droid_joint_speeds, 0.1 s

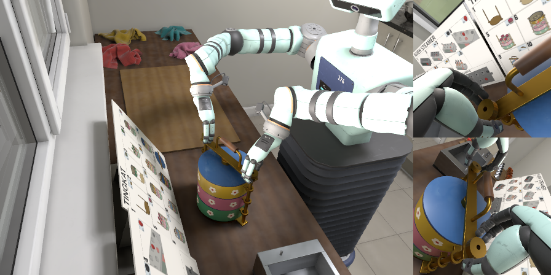R joints 95 29 -64 69 124 -76 -5, 551 69 214, -1 0 -100, 12 99 -1, 35, tips 12 16 104, 18 63 105, 3 63 105. L joints 123 75 -111 127 99 -94 143, 476 244 213, 0 -2 -100, -81 -58 1, 35, tips 13 -16 105, 18 -63 105, 4 -63 105. Torso joints 222. Base. Camera 777 778 796, -24 -75 -62, -96 26 5

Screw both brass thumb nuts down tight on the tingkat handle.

[0.06, -0.37, 0.21, -0.79, 0.68, -0.87, -0.92, 0.56, 0.000, 0.000, 0.000, 0.000, 0.000, 0.000, 0.000, 0.000, 0.000, 0.19, -0.36, -0.22, -0.28, 0.64, -0.33, 0.89, 0.57, 0.000, 0.000, 0.000, 0.000, 0.000, 0.000, 0.000, 0.000, 0.000, 0.000, 0.000, 0.000, 0.00]
